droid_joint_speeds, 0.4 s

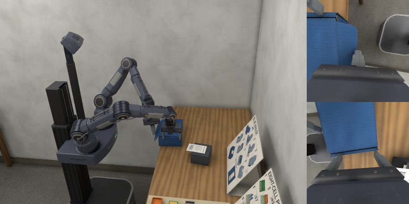R joints -6 60 20 62 -25 64 -61, 591 -3 83, -1 26 -97, 100 1 -1, 99. L joints -6 37 9 111 -39 31 -44, 452 94 44, 16 -14 -98, -99 -3 -16, 0. Torso joints 478. Base. Camera 816 -1514 1127, -19 87 -45, 98 19 -6

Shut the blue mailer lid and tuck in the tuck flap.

[0.00, 0.00, 0.00, 0.00, 0.00, 0.00, 0.00, 0.09, 0.08, -0.04, 0.15, -0.20, 0.16, 0.29, -0.18, 1.00, -0.001, 0.000, 0.000, 0.000]
